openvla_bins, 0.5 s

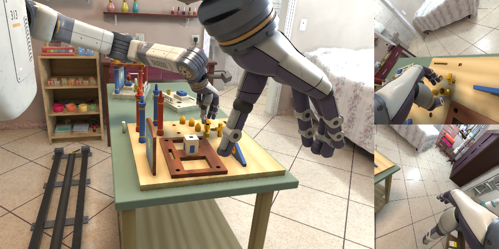R 102 23 360, -5 92 38, 96 -5 26, 96, tips 15 -12 123, 21 106 124, 4 106 125, -13 107 122, -28 104 102. L 70 -24 996, -5 92 38, -50 31 -81, 38, tips 15 -20 124, 24 -73 126, 6 -73 125, -10 -40 66, -22 -39 60. Base. Camera 439, 5 -92 -38

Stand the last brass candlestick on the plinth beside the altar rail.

128 128 128 128 128 128 255 128 128 128 128 128 128 128 128 128 128 128 128 128 128 128 127 134 130 128 128 128 76 128 124 128 128 132 128 128 132 128 128 128 128 128 128 128 128 128 128
